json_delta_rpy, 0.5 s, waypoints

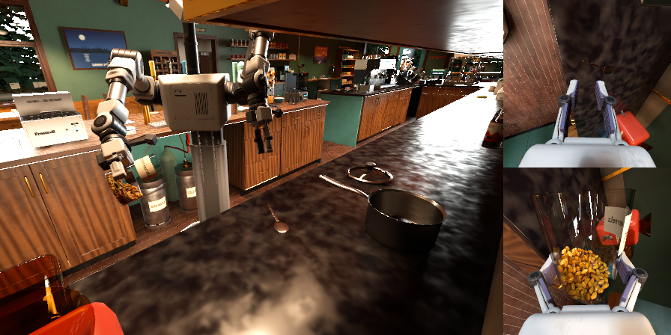R 819 27 175, 69 52 -50, 55 6 83, 88. L 549 351 184, 33 14 -93, 70 62 34, 30. Camera 1312 348 434, -92 -5 -39, -5 100 -2

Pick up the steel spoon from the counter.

{"right": {"position": {"x": -0.6, "y": -0.2, "z": 0.9}, "rotation": {"roll": -0.4, "pitch": -0.3, "yaw": 0.0}, "grip": 0.81}, "left": {"position": {"x": 14.6, "y": 13.3, "z": -11.5}, "rotation": {"roll": 18.9, "pitch": 9.3, "yaw": -26.0}}}
